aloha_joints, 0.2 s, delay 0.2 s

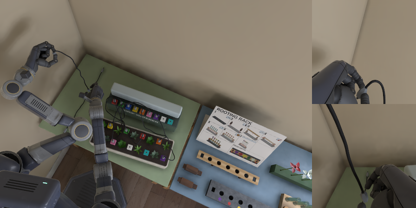R joints -40 43 8 62 0 -48 54, 597 219 201, 8 73 -68, 99 -11 0, 17, tips 17 24 106, 17 69 108, 6 43 74, -10 41 66, -21 39 60. L joints -27 91 53 108 -23 -91 -1, 573 275 583, 74 -50 -45, -66 -65 -37, 2, tips 18 -35 106, 18 -58 107, 6 -45 63, -10 -43 56, -22 -42 50. Torso joints 626. Base. Camera 200 -272 1477, 36 7 -93, 40 -91 8
[-0.475, 1.584, 0.933, 1.893, -0.394, -1.588, -0.012, 0.02, 0.018, -0.035, 0.106, 0.018, -0.058, 0.107, 0.006, -0.045, 0.063, -0.010, -0.043, 0.056, -0.022, -0.042, 0.050, -0.703, 0.759, 0.136, 1.084, -0.004, -0.846, 0.949, 0.18, 0.017, 0.024, 0.106, 0.017, 0.069, 0.108, 0.006, 0.043, 0.074, -0.010, 0.041, 0.066, -0.021, 0.039, 0.060, 0.626, 0.000, 0.000, 0.000]

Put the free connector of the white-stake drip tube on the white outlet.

[-0.474, 1.584, 0.933, 1.893, -0.394, -1.588, -0.012, 0.00, 0.019, -0.041, 0.103, 0.019, -0.051, 0.103, 0.006, -0.044, 0.062, -0.011, -0.043, 0.055, -0.022, -0.042, 0.050, -0.703, 0.755, 0.138, 1.079, 0.003, -0.831, 0.948, 0.09, 0.018, 0.029, 0.106, 0.018, 0.061, 0.108, 0.006, 0.043, 0.074, -0.010, 0.041, 0.065, -0.021, 0.039, 0.059, 0.626, 0.000, 0.000, 0.000]
